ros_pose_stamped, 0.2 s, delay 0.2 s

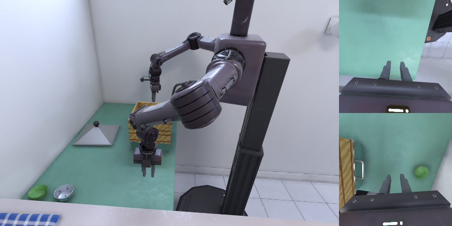R 550 -246 155, 6 4 -100, 49 -87 0, 25. L 315 370 105, 0 0 -100, -97 -26 0, 25. Base. Camera 65 900 715, 26 -84 -47, -95 -32 3
right_pose: {position: {x: 0.5497, y: -0.2465, z: 0.1549}, orientation: {x: -0.966, y: -0.254, z: -0.036, w: 0.009}}
right_gripper: {position: 0.0251}
left_pose: {position: {x: 0.3148, y: 0.3697, z: 0.1050}, orientation: {x: 0.793, y: -0.609, z: 0.000, w: 0.000}}
left_gripper: {position: 0.0250}
base: {forward: 0.0000, left: 0.0000, turn_left: 0.000}

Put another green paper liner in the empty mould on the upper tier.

right_pose: {position: {x: 0.5681, y: -0.3297, z: 0.0996}, orientation: {x: -0.967, y: -0.255, z: -0.016, w: 0.001}}
left_pose: {position: {x: 0.3152, y: 0.3693, z: 0.1051}, orientation: {x: 0.793, y: -0.609, z: 0.001, w: 0.000}}
base: {forward: 0.0001, left: 0.0000, turn_left: 0.000}
